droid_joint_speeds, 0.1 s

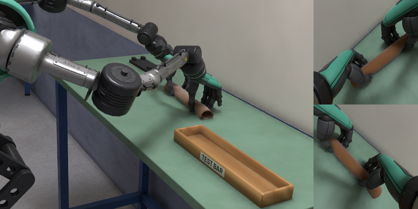R joints 71 31 -62 72 56 -56 25, 675 -128 877, 0 12 -99, 97 23 3, 30, tips 16 16 125, 21 65 125, 3 56 127, -13 50 122, -28 90 109. L joints 103 13 -118 59 89 -33 41, 685 5 877, 0 -13 -99, -96 28 -4, 26, tips 15 -21 125, 20 -64 126, 4 -60 126, -13 -57 122, -28 -87 109. Torso joints 238. Base. Camera -149 -1313 1427, 46 81 -36, 88 -48 5

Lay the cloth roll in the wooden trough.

[0.00, 0.00, 0.00, 0.00, 0.00, 0.00, 0.00, 0.85, 0.010, 0.059, -0.017, 0.001, -0.021, -0.012, 0.000, 0.000, 0.000, 0.002, 0.028, 0.002, 0.000, 0.000, 0.000, 0.00, 0.00, 0.00, 0.00, 0.00, 0.00, 0.00, 0.88, 0.000, 0.000, 0.000, 0.000, 0.000, 0.000, 0.000, 0.000, 0.000, 0.000, 0.000, 0.000, 0.000, 0.000, 0.000, 0.000, 0.000, 0.000, 0.00]
